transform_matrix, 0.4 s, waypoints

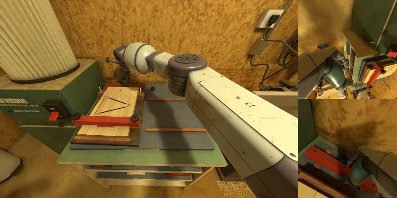R 951 183 829, -30 1 -95, 95 -2 -30, 31, tips 22 32 153, 30 83 154, 6 84 155. L 297 474 912, 51 -86 0, 0 0 100, 45, tips 21 -25 153, 30 -90 154, 6 -90 155. Base. Head 0 40. Camera 258 0 1255, 77 0 -64, 0 -100 0
right matrix: 0.025 0.954 -0.298 0.951 1.000 -0.024 0.007 0.183 0.000 -0.298 -0.955 0.829; gripper: 0.031; thumb: 0.022 0.032 0.153; index: 0.030 0.083 0.154; middle: 0.006 0.084 0.155
left matrix: 0.860 -0.002 0.511 0.297 0.511 -0.002 -0.860 0.474 0.003 1.000 -0.001 0.912; gripper: 0.045; thumb: 0.021 -0.025 0.153; index: 0.030 -0.090 0.154; middle: 0.006 -0.090 0.155
base: 0.000 0.000 0.000
head: -0.001 0.699

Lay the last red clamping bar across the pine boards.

right gripper: 0.013; thumb: 0.025 0.067 0.141; index: 0.030 0.062 0.147; middle: 0.007 0.071 0.150
left thumb: 0.022 -0.025 0.153; index: 0.030 -0.091 0.155; middle: 0.006 -0.091 0.154
head: -0.002 0.699
